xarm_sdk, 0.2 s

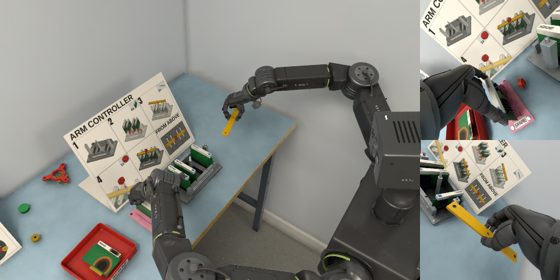R 607 -218 1003, 0 0 -100, 96 29 0, 15, tips 13 24 104, 20 52 105, 5 52 105, -9 36 47, -17 33 44. L 640 208 930, 0 5 -100, -100 0 0, 61, tips 13 11 103, 13 -89 104, 6 -36 62, -8 -34 55, -18 -32 50. Base. Camera 119 593 1818, 42 -58 -70, -81 -59 1
right.set_servo_cartesian([606.7, -217.9, 1003.5, 179.8, 0.2, 106.8])
right.set_gripper_position(162)
right.move_thumb(13.1, 24.4, 103.8)
right.move_index(19.7, 52.3, 105.1)
right.move_middle(4.8, 52.3, 104.9)
right.move_ring(-8.6, 35.9, 47.3)
right.move_little(-17.4, 33.4, 43.9)
left.set_servo_cartesian([640.4, 207.7, 929.6, 179.9, 2.9, -90.0])
left.set_gripper_position(646)
left.move_thumb(13.0, 11.0, 103.1)
left.move_index(12.9, -89.4, 103.7)
left.move_middle(5.5, -36.3, 62.1)
left.move_ring(-8.0, -34.2, 55.1)
left.move_little(-18.1, -32.5, 50.1)
base.move(0.0, 0.0, 0.0)

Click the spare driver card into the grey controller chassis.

right.set_servo_cartesian([606.7, -217.8, 1003.6, 179.8, 0.1, 106.8])
right.set_gripper_position(7)
right.move_thumb(14.6, 37.3, 99.8)
right.move_index(18.7, 45.4, 102.9)
right.move_middle(5.2, 47.0, 102.3)
right.move_ring(-8.8, 36.1, 46.9)
right.move_little(-17.3, 34.1, 43.7)
left.set_servo_cartesian([640.6, 207.7, 929.4, 179.9, 2.8, -90.0])
left.set_gripper_position(450)
left.move_thumb(12.8, 3.3, 104.5)
left.move_index(12.9, -86.2, 104.8)
left.move_middle(5.5, -36.4, 62.2)
left.move_ring(-8.0, -34.3, 54.8)
left.move_little(-17.2, -32.5, 49.6)
base.move(-0.1, 0.1, 0.0)
